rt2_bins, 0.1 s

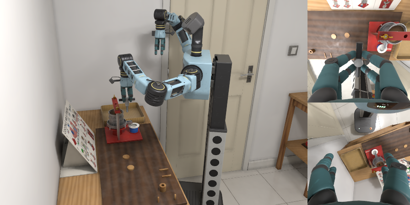R 281 -130 526, 0 0 -100, 0 100 0, 112, tips 19 -66 131, 19 66 131, -19 66 131, -19 -66 131. L 422 239 335, -1 0 -100, 35 -94 -1, 8, tips 19 12 130, 19 -12 131, -19 -13 130, -19 11 130. Base. Camera 87 1698 967, 11 -91 -40, -99 -13 1

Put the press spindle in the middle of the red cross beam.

0 128 128 128 128 128 128 0 128 128 128 128 128 128 128 128 128 128 128 128 140 112 133 128 128 128 255 128 128 128 128 128 128 128 128 128 128 128 128 128 128 128
